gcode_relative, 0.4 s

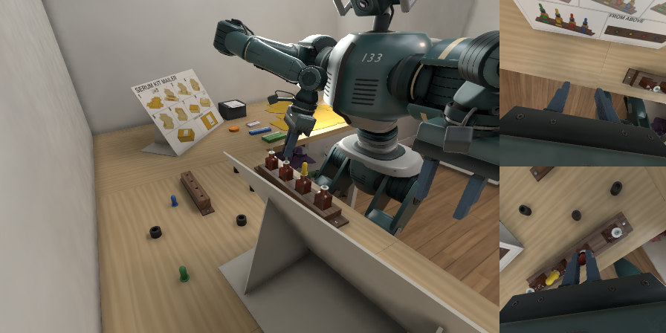R 296 -36 121, 28 -11 -95, -39 -92 0, 12. L 292 362 194, 1 0 -100, 0 -100 0, 47. Base. Camera 708 501 454, -41 -77 -49, -87 49 -4

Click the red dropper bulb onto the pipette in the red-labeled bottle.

T1 G91 G1 X-0.1 Y-0.1 Z-15.1 A0.0 B0.0 C0.0 S0.0
